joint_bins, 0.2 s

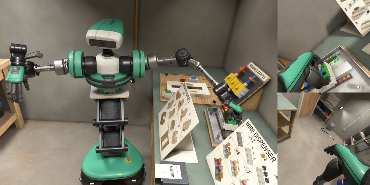R joints 40 84 8 112 85 -94 21, 430 -406 310, 0 0 -100, 100 0 0, 96, tips 15 -12 123, 21 106 124, 4 106 125, -13 107 122, -28 104 102. L joints -28 112 11 66 82 -58 72, 479 711 111, 1 -1 -100, -26 -97 0, 25, tips 15 -19 124, 15 -73 125, 7 -45 63, -10 -43 56, -22 -42 51. Torso joints 236. Base. Camera 1361 47 826, -86 11 -49, 11 99 3

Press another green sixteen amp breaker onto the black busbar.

128 128 128 128 128 128 128 255 128 128 128 128 128 128 128 128 128 128 128 128 128 128 128 122 128 128 128 127 132 131 26 128 128 128 128 128 128 128 128 128 128 128 128 128 128 128 128 128 128 128
